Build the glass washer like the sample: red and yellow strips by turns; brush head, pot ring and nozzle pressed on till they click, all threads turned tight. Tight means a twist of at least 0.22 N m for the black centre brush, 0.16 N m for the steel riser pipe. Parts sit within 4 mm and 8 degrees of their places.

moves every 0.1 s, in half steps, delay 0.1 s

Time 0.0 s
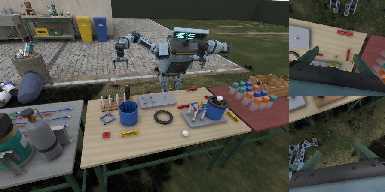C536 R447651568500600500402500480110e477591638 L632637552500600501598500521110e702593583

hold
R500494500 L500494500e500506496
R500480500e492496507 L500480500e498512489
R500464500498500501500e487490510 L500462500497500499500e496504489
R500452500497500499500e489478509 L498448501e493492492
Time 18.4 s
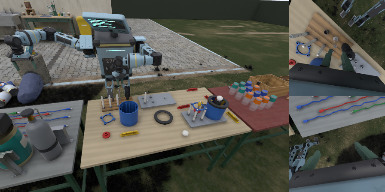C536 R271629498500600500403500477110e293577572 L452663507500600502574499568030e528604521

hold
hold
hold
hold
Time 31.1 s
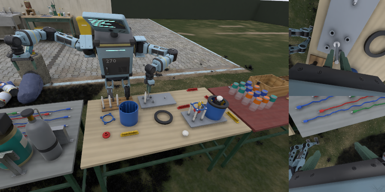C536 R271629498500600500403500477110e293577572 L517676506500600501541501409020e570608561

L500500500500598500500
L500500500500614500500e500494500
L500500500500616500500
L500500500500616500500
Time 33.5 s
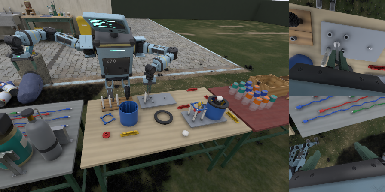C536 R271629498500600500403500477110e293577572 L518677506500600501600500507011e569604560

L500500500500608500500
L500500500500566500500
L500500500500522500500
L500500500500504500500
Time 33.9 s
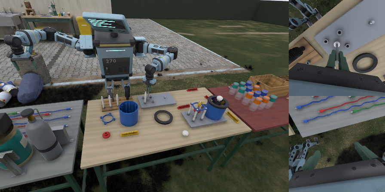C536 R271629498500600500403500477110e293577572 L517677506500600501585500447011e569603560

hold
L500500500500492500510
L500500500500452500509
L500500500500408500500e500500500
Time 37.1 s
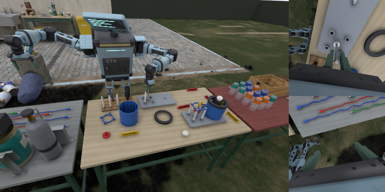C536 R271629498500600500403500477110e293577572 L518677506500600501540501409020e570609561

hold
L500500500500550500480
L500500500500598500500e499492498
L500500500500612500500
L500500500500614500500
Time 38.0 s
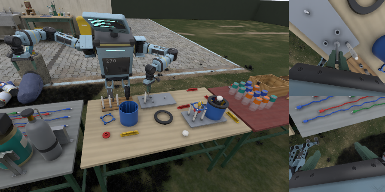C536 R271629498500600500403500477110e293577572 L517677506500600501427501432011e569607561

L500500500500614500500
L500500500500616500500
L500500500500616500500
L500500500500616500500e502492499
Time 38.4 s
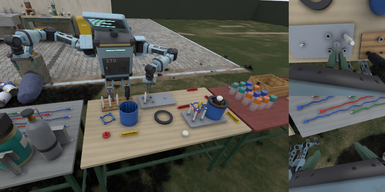C536 R271629498500600500403500477110e293577572 L517677506500600501401500512011e569607561

L500500500500614500500
L500500500500616500500
L500500500500616500500e500494500
L500500500500614500500
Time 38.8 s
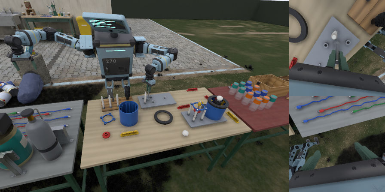C536 R271629498500600500403500477110e293577572 L517677506500600501446499584011e569606561

L500500500500616500500
L500500500500616500500
L500500500500614500500e499492498
L500500500500616500500
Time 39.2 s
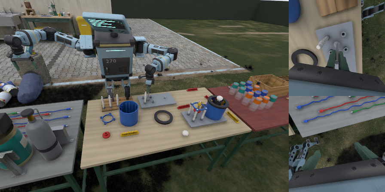C536 R271629498500600500403500477110e293577572 L517677506500600501529499596011e569606560

L500500500500616500500
L500500500500614500500
L500500500500614500500e499492498
L500500500500614500500
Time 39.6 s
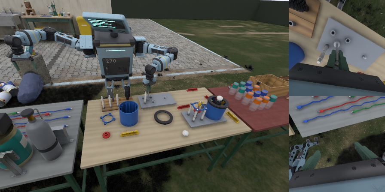C536 R271629498500600500403500477110e293577572 L517677506500600501592499538011e569605560

L499500498500616500500
L500500500500608500500
L500500500500568500500
hold
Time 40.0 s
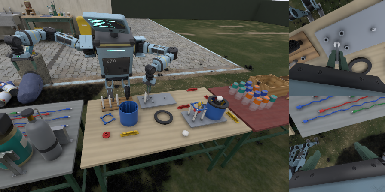C536 R271629498500600500403500477110e293577572 L518677506500600501590500456011e569604560

L500500500500504500500
hold
hold
L500500500500452500510e499494498
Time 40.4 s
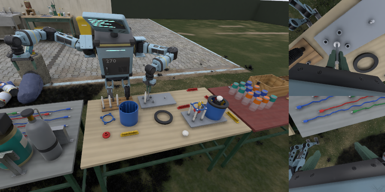C536 R271629498500600500403500477110e293577572 L518677506500600501585500447011e569604560

L500500500500402500509
L500500500500386500500
L500500500500384500500e500502500
L500500500500384500500
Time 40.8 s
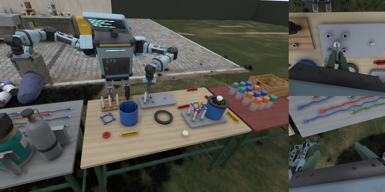C536 R271629498500600500403500477110e293577572 L518677506500600501599500513011e569604560

L499500498500384500500
L500500500500384500500e500502500
L500500500500384500500
L500498500500384500500
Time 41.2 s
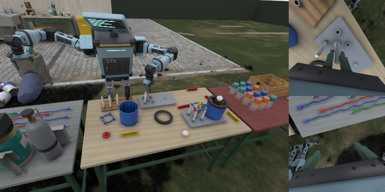C536 R271629498500600500403500477110e293577572 L517677506500600501554499584020e569605560

L500500500500384500500e501502502
L500500500500384500500
L500500500500384500500
L500500500500384500500e501502502
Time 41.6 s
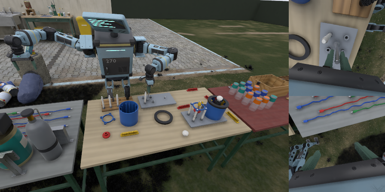C536 R271629498500600500403500477110e293577572 L517677506500600501469499595020e569605560

L500500500500386500500
L500500500500386500500
L500500500500386500500e500502500
L500500500499384498500
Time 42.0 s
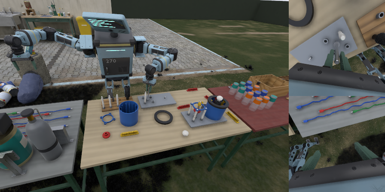C536 R271629498500600500403500477110e293577572 L517677506500600501408499538020e569607561

L500500500499384498500
L500500500500384500500e500502500
L500500500500384500500
L500500500500384500500
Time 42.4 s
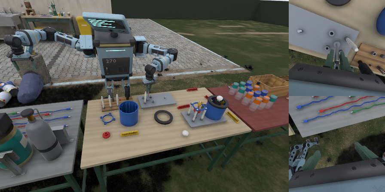C536 R271629498500600500403500477110e293577572 L518677506500600501412501453020e569607561

L500500500500384500500
L500500500500386500500e500500500
L500500500500384500500
L500500500500386500500
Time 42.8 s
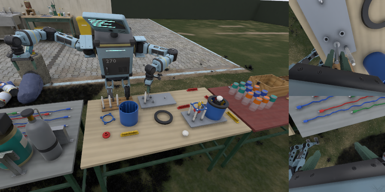C536 R271629498500600500403500477110e293577572 L517677506500600501479501402020e570608561

L500500500500394500500e500502500
L500500500500432500500
hold
hold
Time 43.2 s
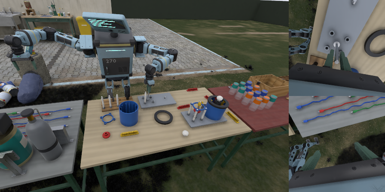C536 R271629498500600500403500477110e293577572 L517677506500600501541501409020e570608561

hold
L500500500500548500480
L500500500500598500500
L500502500500614500500e500494500
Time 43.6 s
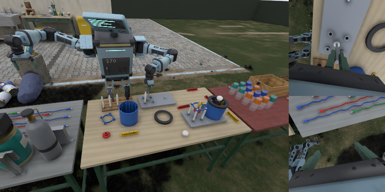C536 R271629498500600500403500477110e293577572 L517677506500600501517501401012e570609561

L500502500500616500500
L500502500500614500500
L500502500500614500500e499494498
L500502500500616500500
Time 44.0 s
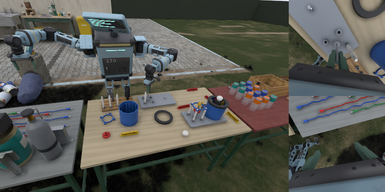C536 R271629498500600500403500477110e293577572 L517677506500600501435501424011e569608561

L500502500500616500500
L500502500500616500500
L500502500500616500500e498494497
L500502500500616500500
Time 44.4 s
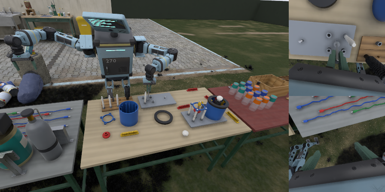C536 R271629498500600500403500477110e293577572 L517677506500600501400500501011e569607561

L500502500500616500500
L500502500500614500500
L500502500500614500500e497492495
L500502500500616500500
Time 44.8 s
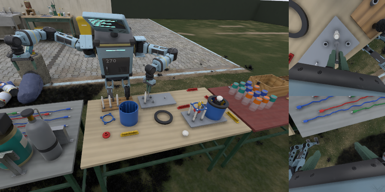C536 R271629498500600500403500477110e293577572 L518677506500600501437499577011e569606561

L500502500500616500500
L500500500500616500500
L500500500500616500500e498494497
L500500500500614500500
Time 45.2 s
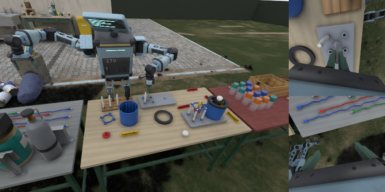C536 R271629498500600500403500477110e293577572 L518677506500600501519499598011e569606561

L500500500500614500500
L500500500500614500500e499496498
L500500500500616500500
L500500500500616500500
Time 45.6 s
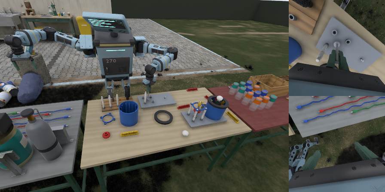C536 R271629498500600500403500477110e293577572 L518677506500600501587499549011e569604560

L500500500500616500500e499494498
L500500500500616500500
L500500500500606500500
L500500500500566500500
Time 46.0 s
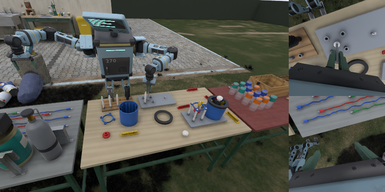C536 R271629498500600500403500477110e293577572 L518677506500600501594500465011e569604560

L500500500500524500500
hold
hold
L500500500500450500510e499496498
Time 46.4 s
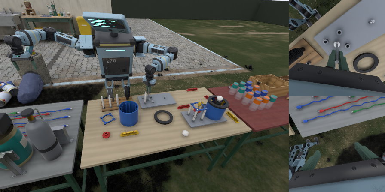C536 R271629498500600500403500477110e293577572 L517677506500600501585500447011e569604560

L500500500500402500509
L500500500500388500500
L500500500500384500500
L500500500500384500500e500500500
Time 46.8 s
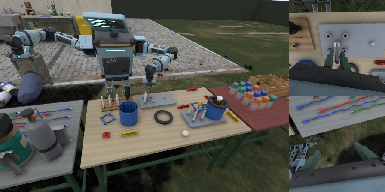C536 R271629498500600500403500477110e293577572 L517677506500600501599500512020e569604560

L500500500500384500500
L500500500500384500500
L500502500500386500500e501502502
L500500500500386500500
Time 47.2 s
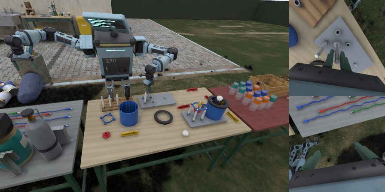C536 R271629498500600500403500477110e293577572 L517677506500600501554499584020e569605560

L500500500500384500500
L500500500500384500500e500502500
L500500500499384498500
L500500500499386498500
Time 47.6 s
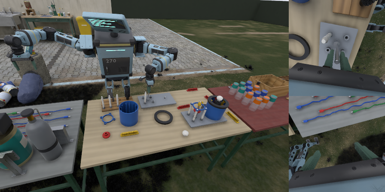C536 R271629498500600500403500477110e293577572 L517677506500600501469499595020e569605560

L500500500500386500500
L500500500500384500500e500500500
L500500500500384500500
L500500500500386500500
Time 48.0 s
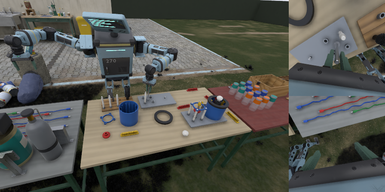C536 R271629498500600500403500477110e293577572 L517677506500600501407500537020e569606560

L500500500500386500500e501502502
L500500500500386500500
L500500500500384500500
L500500500500384500500e500502500
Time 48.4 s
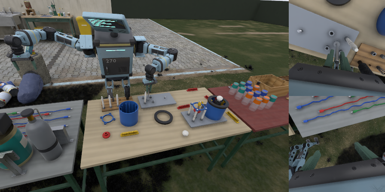C536 R271629498500600500403500477110e293577572 L517677506500600501412501453020e569607561

L500500500500384500500
L500500500500386500500
L500500500500386500500
L500500500500386500500e499500498
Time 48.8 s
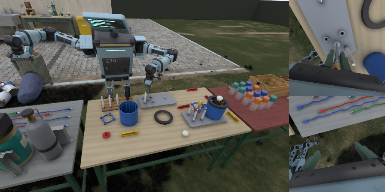C536 R271629498500600500403500477110e293577572 L517677506500600501480501402020e570608561

L500500500500392500500
L500500500500432500500
hold
hold
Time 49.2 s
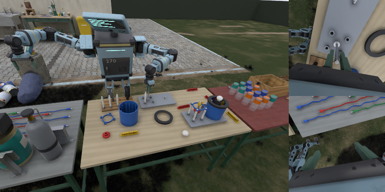C536 R271629498500600500403500477110e293577572 L517677506500600501541501409020e570609561

hold
L500500500500548500480
L500500500500598500500
L500500500500614500500e498492497
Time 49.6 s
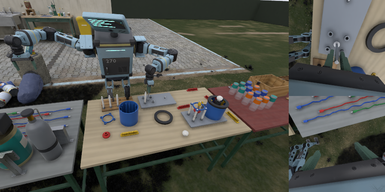C536 R271629498500600500403500477110e293577572 L518677506500600501517501401020e570609561

L500500500500614500500
L500500500500616500500
L498502501500614500500e498494497
L500500500500614500500
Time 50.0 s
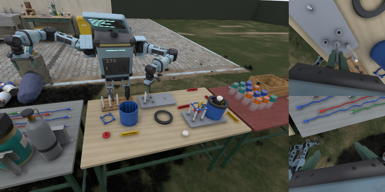C536 R271629498500600500403500477110e293577572 L518677506500600501435501424012e570608561

L500500500500616500500
L500500500500616500500
L500500500500614500500e498496497
L500500500500614500500
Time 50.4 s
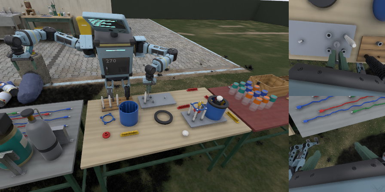C536 R271629498500600500403500477110e293577572 L517677506500600501400500501011e569607561

L500500500500614500500e498494497
L500500500500614500500
L500500500500616500500
L500500500500616500500e503492501
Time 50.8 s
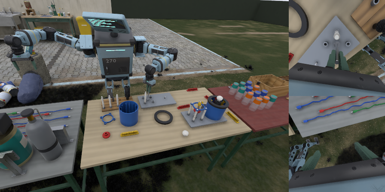C536 R271629498500600500403500477110e293577572 L517677506500600501436499577011e569606560

L500500500500616500500
L500500500500616500500
L500500500500616500500e500494500
L500500500500616500500
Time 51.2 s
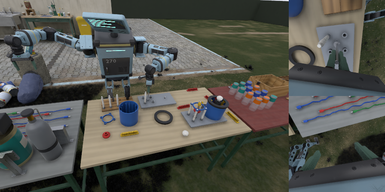C536 R271629498500600500403500477110e293577572 L517677506500600501519499598011e569606560

L500500500500614500500
L500500500500616500500
L500500500500616500500e499492498
L500500500500616500500
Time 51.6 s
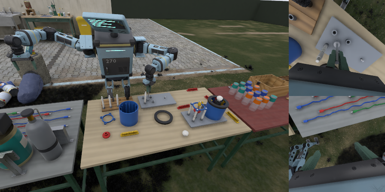C536 R271629498500600500403500477110e293577572 L517678506500600501587499549011e569605560

L499500498500616500500
L499500498500614500500
L500500500500606500500e499490498
L500500500500566500500
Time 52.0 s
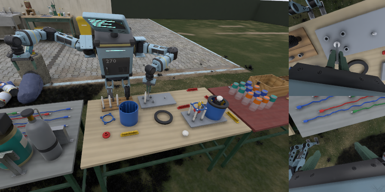C536 R271629498500600500403500477110e293577572 L518678506500600501594500465011e569604560

L499500498500524500500
hold
hold
L499500498500458500510
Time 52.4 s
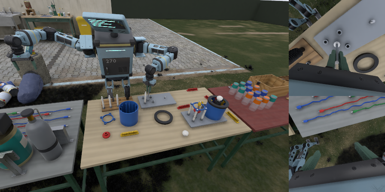C536 R271629498500600500403500477110e293577572 L518678506500600501585500447011e569603560

L499500498500416500509
L500500500500402500500
L501500502500400500500
L501500502500400500500e500500500
